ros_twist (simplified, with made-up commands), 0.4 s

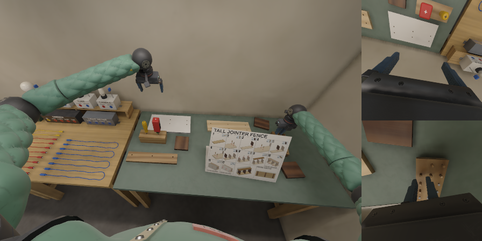R 782 -660 79, 0 0 -100, 0 -100 0, 22. L 801 217 394, 26 0 -97, 0 100 0, 110. Base. Camera 145 3 859, 67 5 -74, 7 -100 0

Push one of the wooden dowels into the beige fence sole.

right_twist: {linear: {x: 0.007, y: 0.002, z: -0.041}, angular: {x: 0.00, y: 0.00, z: 0.00}}
right_gripper: {position: 0.022}
left_twist: {linear: {x: 0.000, y: 0.000, z: 0.000}, angular: {x: 0.00, y: 0.00, z: 0.00}}
left_gripper: {position: 0.110}
cmd_vel: {linear: {x: 0.000, y: 0.000}, angular: {z: 0.000}}
